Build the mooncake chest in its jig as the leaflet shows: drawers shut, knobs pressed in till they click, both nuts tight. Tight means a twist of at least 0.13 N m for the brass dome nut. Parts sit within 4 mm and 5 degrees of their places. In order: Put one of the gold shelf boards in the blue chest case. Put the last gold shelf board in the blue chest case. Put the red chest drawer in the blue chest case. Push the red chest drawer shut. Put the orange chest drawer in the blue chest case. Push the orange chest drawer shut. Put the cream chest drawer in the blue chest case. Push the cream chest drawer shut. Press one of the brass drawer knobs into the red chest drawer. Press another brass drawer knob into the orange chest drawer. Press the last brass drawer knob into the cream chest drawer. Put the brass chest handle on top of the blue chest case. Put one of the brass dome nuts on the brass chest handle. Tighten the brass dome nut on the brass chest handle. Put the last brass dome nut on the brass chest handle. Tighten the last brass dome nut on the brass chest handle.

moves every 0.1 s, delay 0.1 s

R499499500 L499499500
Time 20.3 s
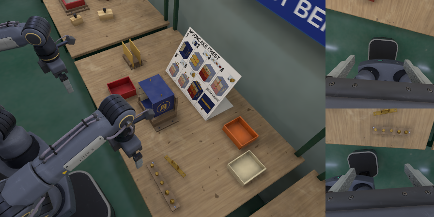C555 R474675328500600500562500422110e416631277 L406669398500600500562500422110e330628397

B500502498
B499509491
L498500500 B499518482
B498527472
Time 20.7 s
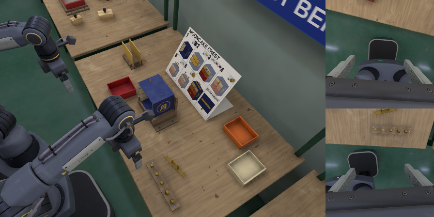C555 R472675327500600500560500420110e413631278 L406669399499600500560500420110e329628400

B498536463
B498544455
B498552448
B498558441
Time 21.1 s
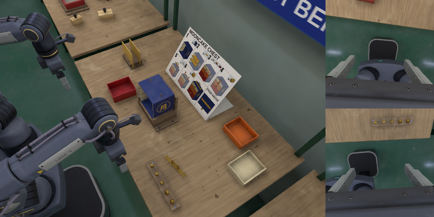C555 R460675325500600500550500413110e395631284 L403669405500600500550500413110e327628414

B498564435
B498567431
B498570428
R499500499 B498574424
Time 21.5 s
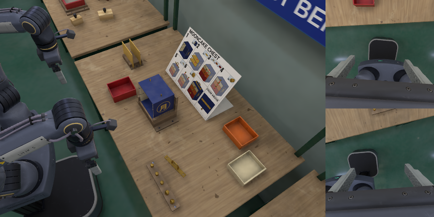C555 R441675324500600500532500405110e370631296 L401669413500600500532500405110e328628438

B499575424
B499576423
B498572426
B498568430
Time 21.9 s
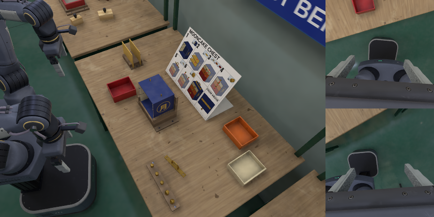C555 R420675329500600500511500401110e344631316 L400669425500600500511500401110e334628463

B498566432
B498562437
B498555444
B498548451
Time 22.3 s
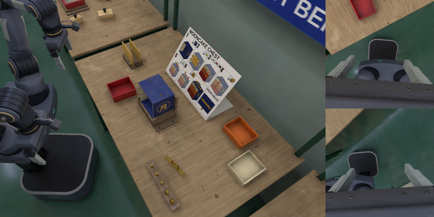C555 R404675335500600500493500400110e327631337 L401669433500600500493500400110e343628483

B498540459
B498532467
B499523477
B499513486
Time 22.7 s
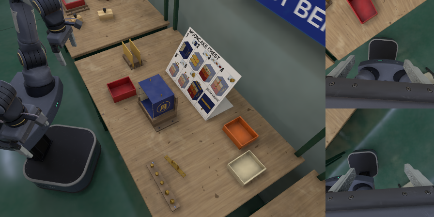C555 R396675340500600500483500401110e319631349 L403669438500600500483500401110e350628493

hold
hold
hold
hold
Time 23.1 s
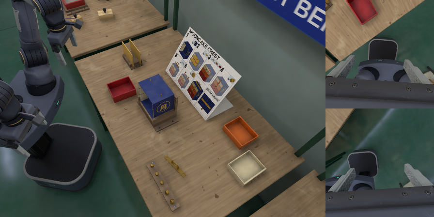C555 R395675340500600500482500402110e318631350 L403669438500600500482500402110e351628494

hold
L509509519500505500460
L518519536500511500460
L523524546500513500460
